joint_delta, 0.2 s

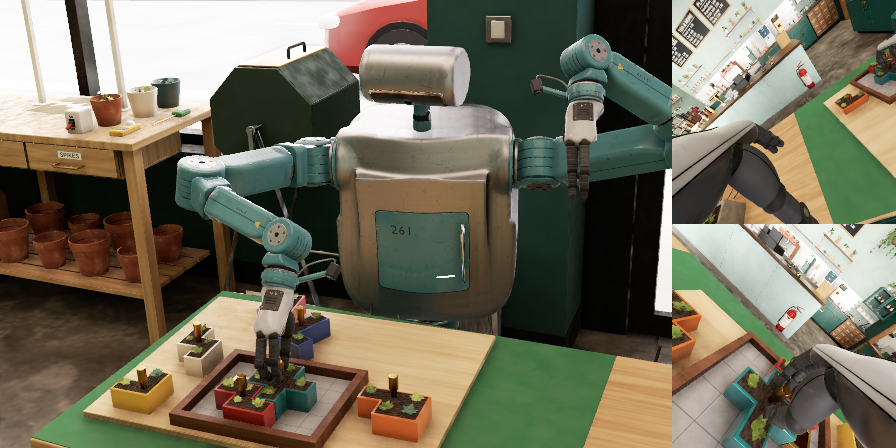R joints 112 39 -105 99 57 -67 80, 630 -190 82, 5 2 -100, 99 -17 4, 27, tips 15 27 124, 24 68 125, 6 69 125. L joints 136 71 -66 125 101 -107 56, 383 299 344, 1 0 -100, -100 -1 -1, 96, tips 15 12 123, 21 -106 124, 4 -106 125. Torso joints 210. Base. Camera 1916 227 861, -91 -21 -36, -21 98 -6

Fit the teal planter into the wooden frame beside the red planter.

R500500500500500500500503t500497501i500500500m500500501 B500500500
